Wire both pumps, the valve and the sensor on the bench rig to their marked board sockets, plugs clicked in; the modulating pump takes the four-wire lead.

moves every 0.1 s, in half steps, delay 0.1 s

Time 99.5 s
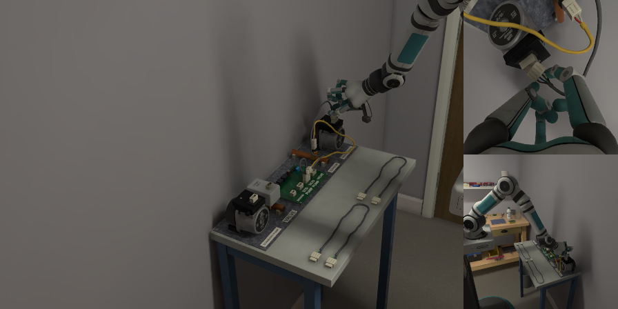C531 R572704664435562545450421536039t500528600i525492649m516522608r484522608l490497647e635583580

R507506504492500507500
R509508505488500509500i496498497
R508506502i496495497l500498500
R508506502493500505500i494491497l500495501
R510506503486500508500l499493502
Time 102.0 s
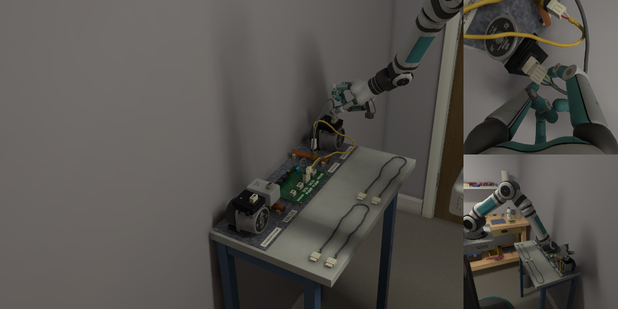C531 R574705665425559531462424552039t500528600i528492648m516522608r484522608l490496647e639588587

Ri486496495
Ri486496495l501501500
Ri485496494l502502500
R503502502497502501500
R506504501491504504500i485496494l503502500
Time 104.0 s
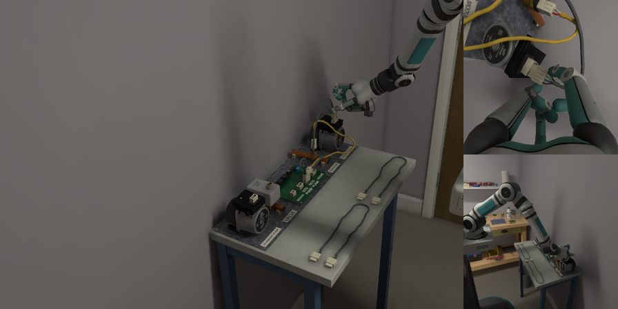C531 R575706666423556529471428563039t500528600i530493652m516522608r484522608l494500644e640590588

hold
Ri496498498l502499499
Ri484501495l505501497
Rl507502496
Rl507502495
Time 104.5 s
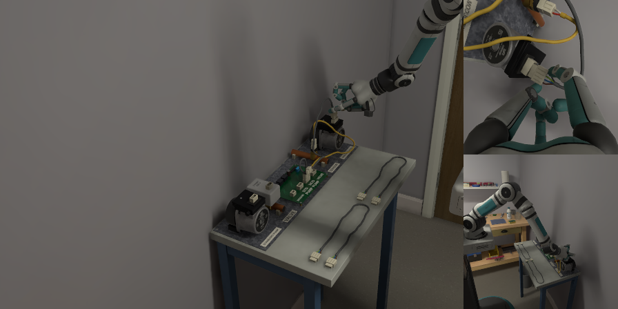C531 R575706666423557529471428563039t500528600i529494652m516522608r484522608l494500644e640590588

hold
hold
Rl506499497
hold
hold
R504498497496500503500
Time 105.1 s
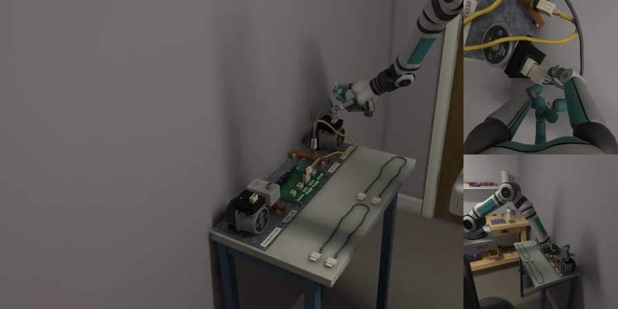C531 R575706666423556529471428564039t500528600i529494652m516522608r484522608l495502643e640590588

R505498496493500505500
R503498495493500505500
R501498494495500504500
R503498495495500504500
R505500496495500504500
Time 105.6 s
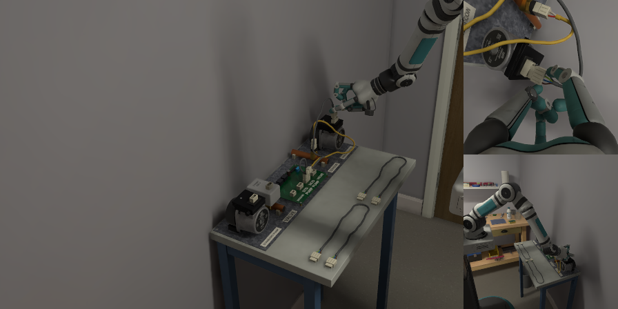C531 R575706665421555526474431567039t500528600i527492652m516522608r484522608l494502643e641590589

R504504497
R503506499l507497497
hold
Rl505495498
hold
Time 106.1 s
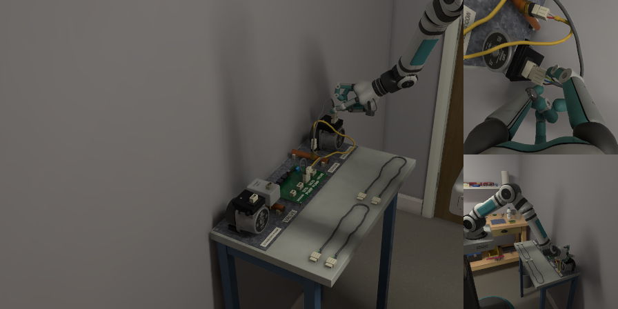C531 R575707665420554525475431568039t500528600i528493652m516522608r484522608l495504642e641591590

hold
R502498497498500499500
R502496497497500501500
R501496498496500503500
R501494498496500503500
hold
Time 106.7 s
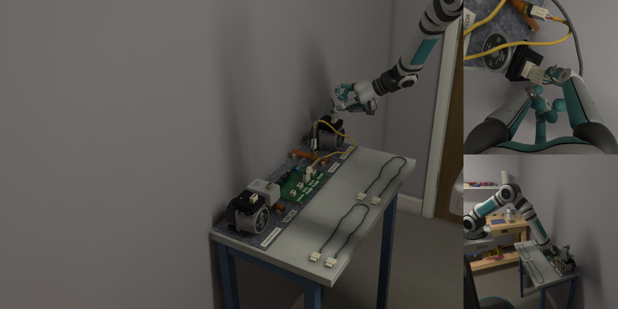C531 R575706665419554524476433570039t500528600i527491652m516522608r484522608l494503643e642591590

hold
hold
R499496497499498502500
R500496496496498503500
R500496496496500503500
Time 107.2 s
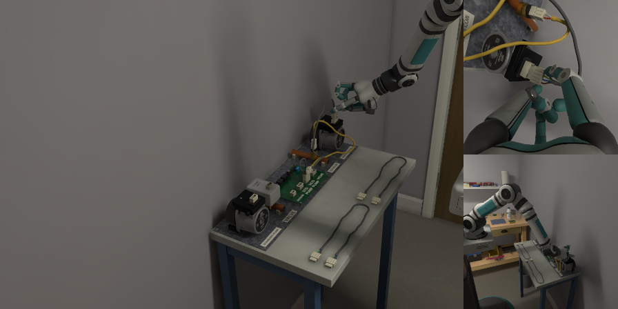C531 R575706664419553523476433570039t500528600i526490652m516522608r484522608l493502644e642591590

R498496495496500503500
hold
R501498498499500502500
R501498498
hold
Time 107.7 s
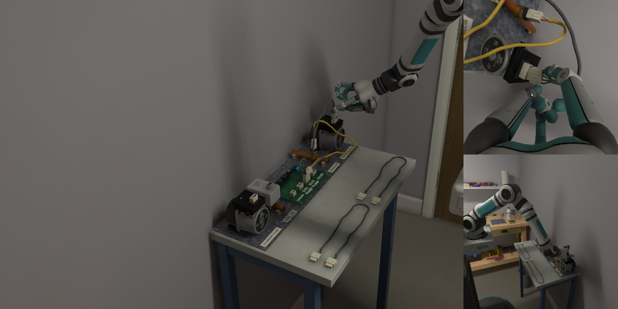C531 R575706664418553522477435572039t500528600i525489652m516522608r484522608l492503644e642592590

hold
R502498497495512504500
R503500495489522508500
R502500492485524510500
R503500495484520512500
